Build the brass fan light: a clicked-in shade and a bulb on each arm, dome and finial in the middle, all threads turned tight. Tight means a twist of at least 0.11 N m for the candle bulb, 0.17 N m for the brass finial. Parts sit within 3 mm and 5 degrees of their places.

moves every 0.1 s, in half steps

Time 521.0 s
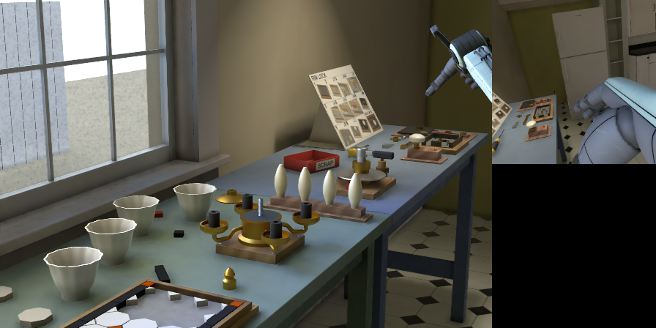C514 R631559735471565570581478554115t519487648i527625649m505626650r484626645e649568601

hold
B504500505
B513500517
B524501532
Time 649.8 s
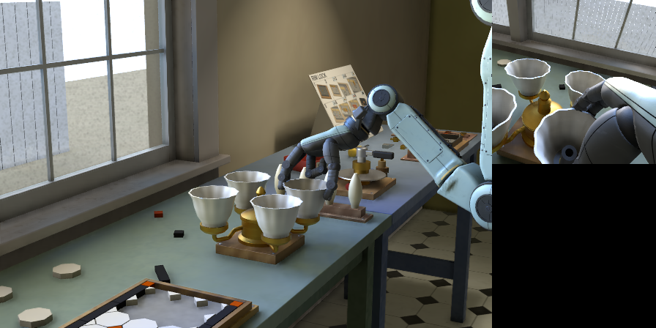C514 R533609653473589464416496554088t523503649i532614649m509606649r487551567e626604606

R498504496
R499496497
R499492497
R498492499
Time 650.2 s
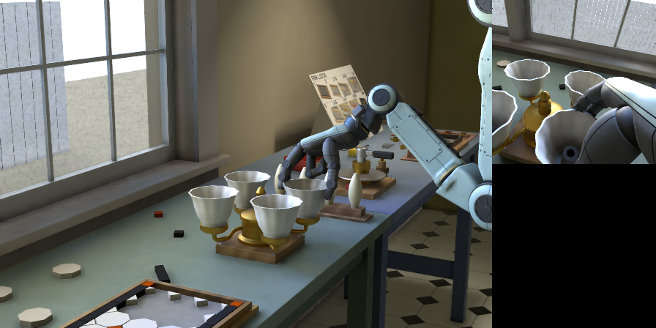C514 R533608652472589463416497555089t519502649i531614649m508607650r487552568e627604606

hold
R500492500t505551494m500478496
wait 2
R500496500t503526500i499485501m500489499
R500498500t500501500i500500501m500499500
R500500500t500499500i500501500m500501500
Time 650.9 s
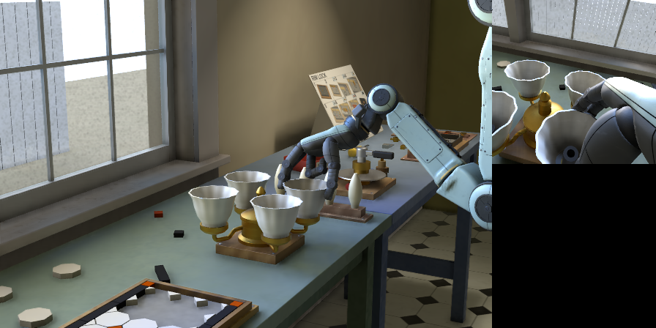C514 R533608652472588463416497555092t519501649i531615649m507608650r487552568e627604606

hold
Rt500501500m500501500
Rt500501500i500500501
Rt500498500i500504500m500505500r500500501
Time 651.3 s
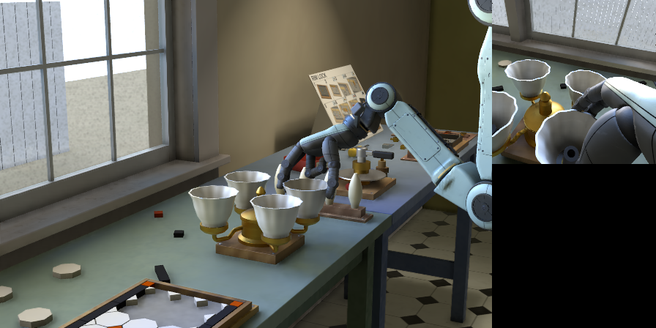C514 R533608652473588461416499554096t518498648i531617649m507610650r487551567e625604607

Rt501493501i500507500m500512500r500500505
Rt501489499i499508499m501513500r500498506
Rm501510500r500497511
Ri500501500r500499509
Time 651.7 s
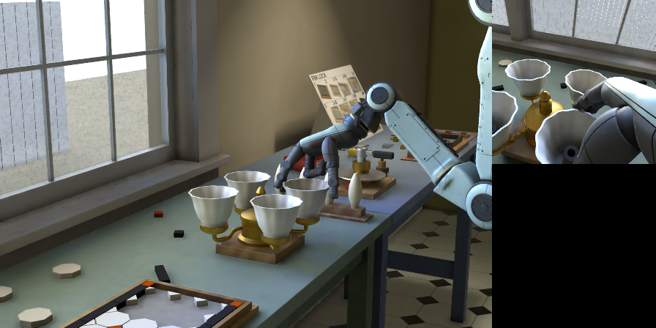C514 R533608652474588460416499554115t519488648i530626649m508624650r487549575e625604607

Rr500500508
Rr500500507
R500500500
R502490504
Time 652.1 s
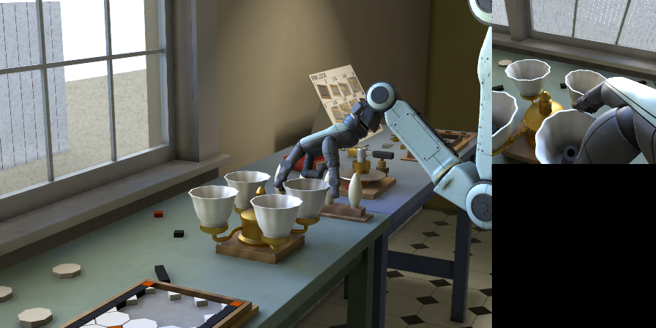C514 R533608652474588461416499554115t519487647i531626649m508625650r487548584e625604608

R505478511r499500503
R511464517r500500497
R514454522r500500495
R512460518r500500495
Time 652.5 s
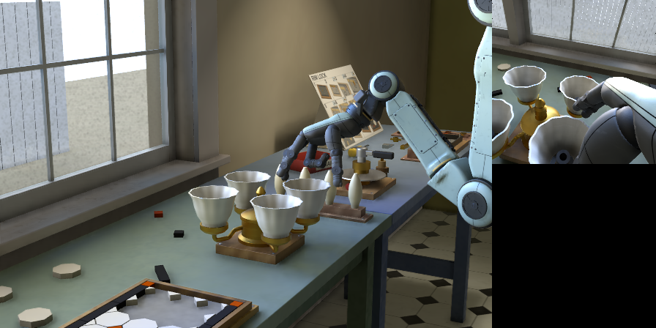C514 R535600656474588460416499554115t519487647i531626649m508625650r487548582e621604612

R508472513
R503486507r500500499
hold
hold
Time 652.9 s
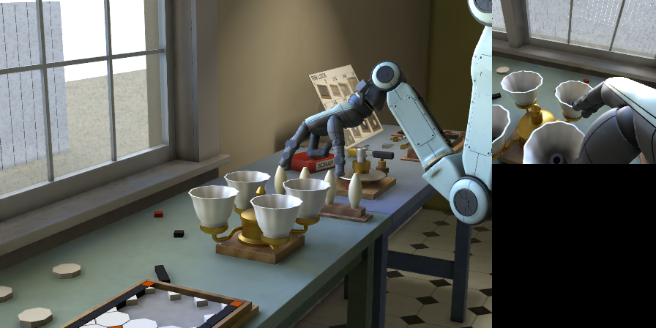C514 R536597657474588460416499554115t519487647i531626649m508625650r486548580e619604615

R519496522505514496500t500507502i500498501m500499500
R537494549513532492500t500510502i500495501m500495500
R551498565517544485500t500512501i500492501m500492500
R557504574518550481500t500512500i500492500m500490500
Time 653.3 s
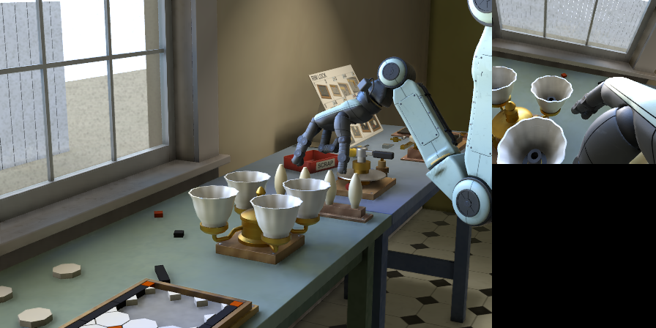C514 R543596667473592472429500570102t520497649i530616652m508620650r486548580e621604614

R558504582517552478500t500509499i500495498m500490500
R559504585515552477500t500509500m500490500
R559506585514552476500t500509500i500496499m500490500
R557510584513552473500t500510500i500493500m500489500
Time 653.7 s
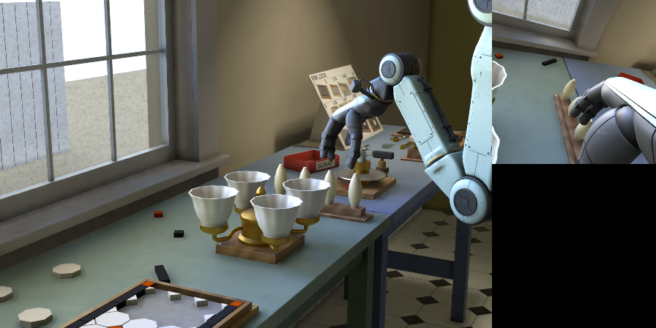C514 R557598685481598491461501592080t520509649i530610650m508607650r486548580e619604616

R551518579510550473500t500510500i500491500m500489500
R543526569507546476500t500509500i500490500m500489500
R529534546503534481500t500509500i500490500m500489500
R514536522503522488500t500501500i500489500m500495500
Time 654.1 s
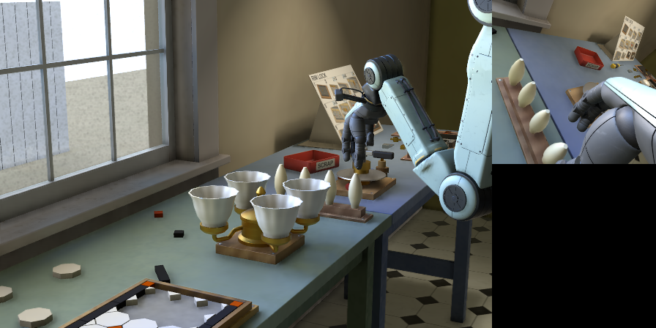C514 R567603700497600499493501600055t520521649i530598650m508592650r486548580e615603620

R504522508503510492500t500501500i500490500m500495500
Rt500502500i500495500
R500502500m500497499
R500502500t501516498i500493499m500492498r500500497
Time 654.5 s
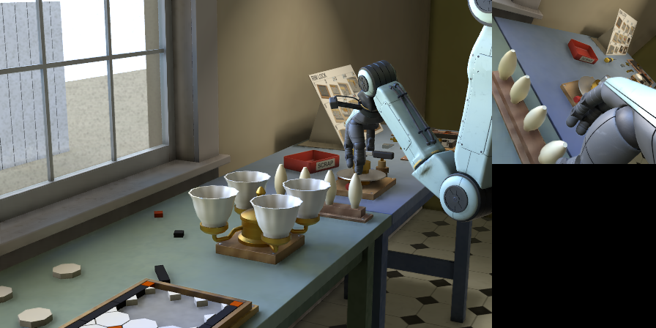C514 R567606701500600500497500600046t520524649i530589650m508587650r486548580e615603619

Rt500501500i500499500m500501500r500500499
Rm500503501r500500501
R498512499m500504501
R498532499
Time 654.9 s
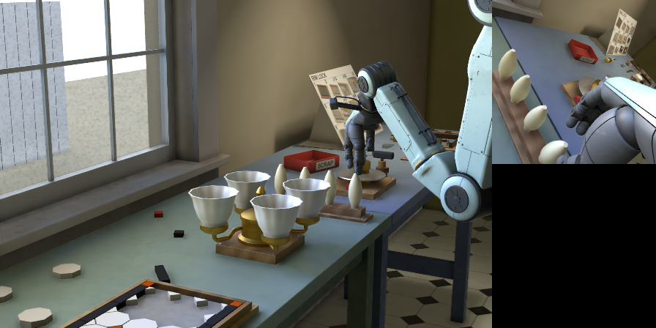C514 R567607701500600500497500600043t520525649i530587650m508588650r486548580e616603619

R500548500
R500550500
R500544500
R500534500
